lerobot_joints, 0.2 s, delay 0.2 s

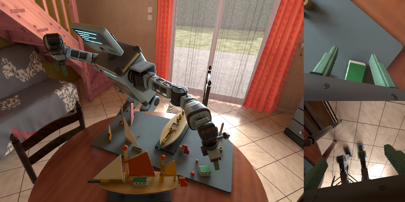R joints 144 26 -72 92 -69 115 -106, 476 -114 323, 0 0 -100, 0 -100 0, 110. L joints 116 92 -85 36 74 -86 84, 200 901 70, -26 22 -94, 67 75 -1, 61. Torso joints 292. Base. Camera 858 1113 779, -61 -60 -51, -71 71 1
{"right_j1.pos": 144.0, "right_j2.pos": 25.6, "right_j3.pos": -71.7, "right_j4.pos": 92.1, "right_j5.pos": -69.4, "right_j6.pos": 114.9, "right_j7.pos": -106.1, "right_grip.pos": 100, "left_j1.pos": 115.7, "left_j2.pos": 91.6, "left_j3.pos": -85.5, "left_j4.pos": 36.2, "left_j5.pos": 73.7, "left_j6.pos": -85.8, "left_j7.pos": 83.9, "left_grip.pos": 56, "t1.pos": 292.3, "forward.pos": 0.0, "left.pos": 0.0, "turn_left.pos": 0.0}

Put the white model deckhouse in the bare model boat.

{"right_j1.pos": 144.0, "right_j2.pos": 25.6, "right_j3.pos": -71.7, "right_j4.pos": 92.1, "right_j5.pos": -69.4, "right_j6.pos": 114.9, "right_j7.pos": -106.1, "right_grip.pos": 100, "left_j1.pos": 117.0, "left_j2.pos": 91.6, "left_j3.pos": -83.2, "left_j4.pos": 37.1, "left_j5.pos": 70.8, "left_j6.pos": -88.0, "left_j7.pos": 84.0, "left_grip.pos": 56, "t1.pos": 292.3, "forward.pos": 0.1, "left.pos": -0.1, "turn_left.pos": 0.0}
